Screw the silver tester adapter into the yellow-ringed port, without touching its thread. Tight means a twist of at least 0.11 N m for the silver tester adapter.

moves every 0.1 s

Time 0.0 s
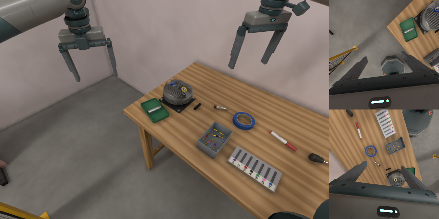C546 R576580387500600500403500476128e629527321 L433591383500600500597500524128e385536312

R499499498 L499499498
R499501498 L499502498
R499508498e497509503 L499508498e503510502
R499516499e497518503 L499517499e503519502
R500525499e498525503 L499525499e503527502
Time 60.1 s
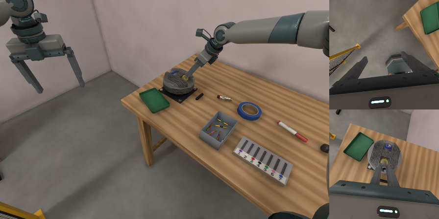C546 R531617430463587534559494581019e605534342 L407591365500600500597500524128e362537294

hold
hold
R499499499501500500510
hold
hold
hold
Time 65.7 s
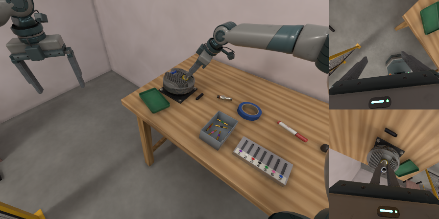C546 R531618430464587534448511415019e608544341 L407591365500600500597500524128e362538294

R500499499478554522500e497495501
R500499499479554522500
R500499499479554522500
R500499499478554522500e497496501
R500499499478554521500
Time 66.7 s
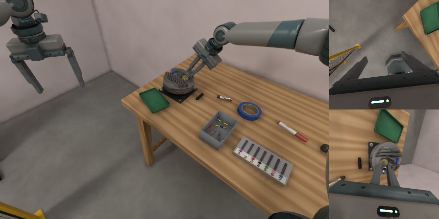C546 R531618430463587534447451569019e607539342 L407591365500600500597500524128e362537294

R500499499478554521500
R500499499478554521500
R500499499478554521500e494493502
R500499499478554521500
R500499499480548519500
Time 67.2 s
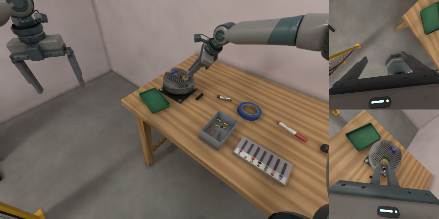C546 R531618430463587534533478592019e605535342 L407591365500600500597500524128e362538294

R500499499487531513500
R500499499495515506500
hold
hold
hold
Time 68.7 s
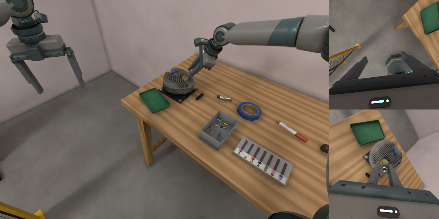C546 R531618430463586534503464593029e606537342 L407591365500600500597500524128e362538294

R500499499523447479500
R500498499523447478500e499509502
R500499499523446478500
R500499498523446478500
R499499498523446479500e498507502
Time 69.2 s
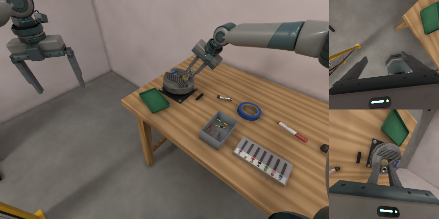C546 R531618430463586535420452536029e608540341 L407591365500600500597500524128e362538294

R499498499523446479500
R499498499523447479500
R500499499523447478500e498508502
R500499499523447478500
R500499499523446479500e498504501
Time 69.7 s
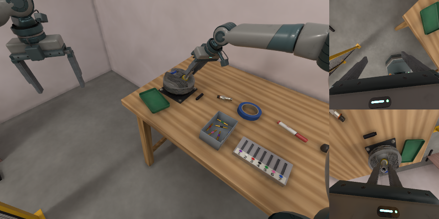C546 R531618430463586535415485449029e608543341 L407591365500600500597500524128e362538294

R500500498523446479500
R500499499523446479500
R500498499524447479500
R500498499524447479500e498505502
R500498498524447479500
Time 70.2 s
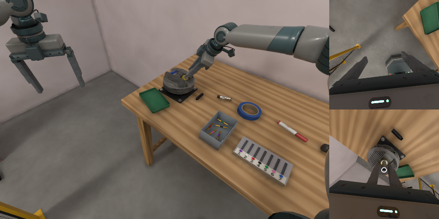C546 R531618430463586535484531406029e609545341 L407590365500600500597500524128e362538294

R500499498523446478500
R500500499523446478500e496506503
R499499499523446478500
R499499499523447479500
R499499498523447479500e498505501
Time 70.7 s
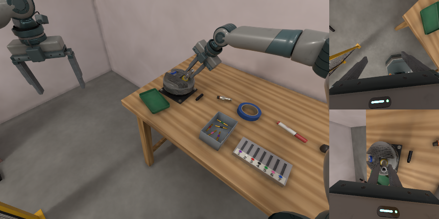C546 R531619430463586534566550445029e609548341 L407592365500600500597500524128e362538294

R500498499524447479500
R500498499524446479500
R500499499521452481500e497502501
R500499499513469487500
R500498499506486494500
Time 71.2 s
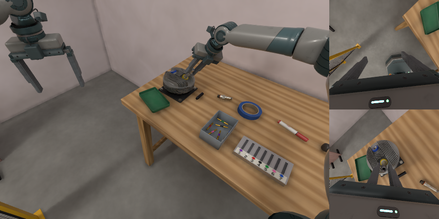C546 R531617430463586534593534515029e609546341 L407589365500600500597500524128e362537294

hold
R500499498500499500471
hold
hold
hold
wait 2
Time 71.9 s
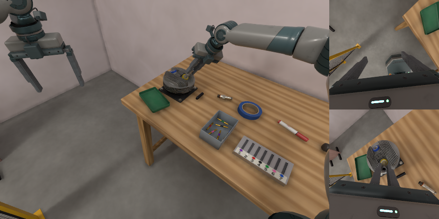C546 R531616430463586534593533517019e609546341 L407589365500600500597500524128e362537294

R500499499492519508500
R500499499484538515500
R500499499478552521500e496497502
R500499499477555522500
R500499499477555522500
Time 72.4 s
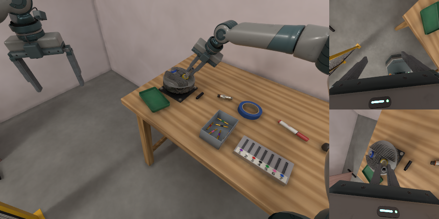C546 R531616430463586534577549459019e609544341 L407589365500600500597500524128e362537294

R500499499477555522500
R500499499477555523500e497497502
R500499499477555523500
R500499499477555523500
R500499499477556523500e497496501
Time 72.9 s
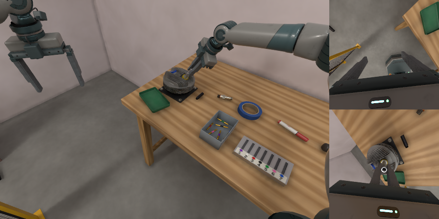C546 R531617430464587534498536407019e608543341 L407589365500600500597500524128e362537294

R500499499477556523500
R500499499477555523500
R500499499478555522500
R500499499478555522500e497495501
R500499498477556522500
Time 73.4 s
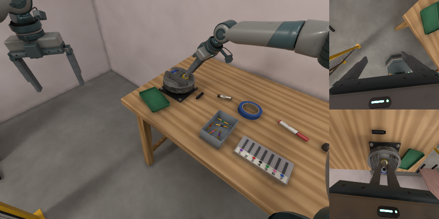C546 R531616430464587534426495433019e608541341 L407589365500600500597500524128e362537294

R500499498477556522500
R500499498477556522500e495494502
R500499498478556522500
R500499498478555522500
R500499498477555522500e495495502
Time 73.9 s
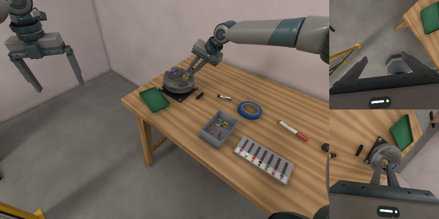C546 R531616430463587534413455519019e607538341 L407589365500600500597500524128e362537294

R500499498477556522500
R499499498477555522500
R499499498479550520500e494493502
R499499498482543517500
R499499498486535514500
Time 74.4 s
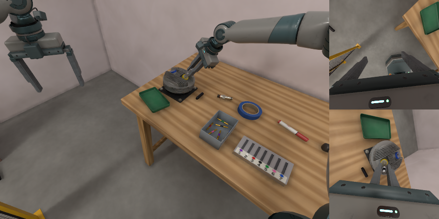C546 R531617430463587534482458589019e605534342 L407589365500600500597500524128e362537294

R499499498489528511500
R500499498491522509500
R500499498493517507500
R499499499495512505500
R499499499497509504500
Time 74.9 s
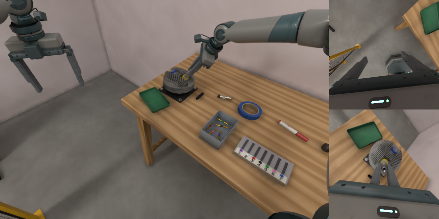C546 R531617430463587534517471594019e605533342 L407589365500600500597500524128e362537294

hold
hold
hold
hold
R500499498500501500531
hold
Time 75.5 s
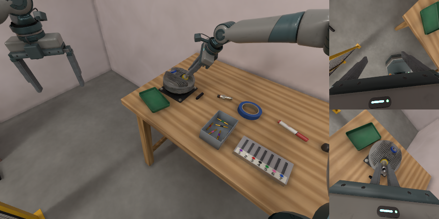C546 R531617430463586534522472594028e605533342 L407589365500600500597500524128e362537294

hold
hold
R502493497
R506484493e504492496
R511472489e511485490
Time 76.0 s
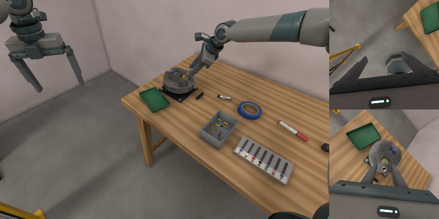C546 R532615430463586534522472593050e606531341 L407589365500600500597500524128e362537294

R516462484e516482486
R518457482e519482483
R517458482e518484483
R515463484e515488486
R512471488e511491489
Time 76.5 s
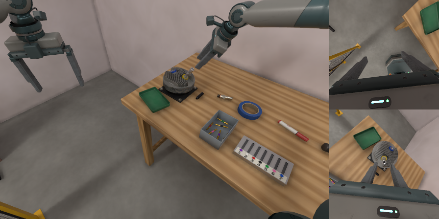C546 R539598423463586535522472593050e615523333 L407589365500600500597500524128e362537294

R508480491
hold
hold
hold
hold
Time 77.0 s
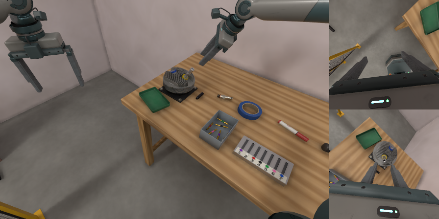C546 R541593421463586534522472593050e617521330 L407589365500600500597500524128e362537294

hold
hold
hold
hold
hold
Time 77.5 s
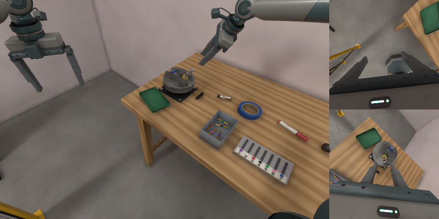C546 R541593421463586534522472593050e617521330 L407589365500600500597500524128e362537294

done
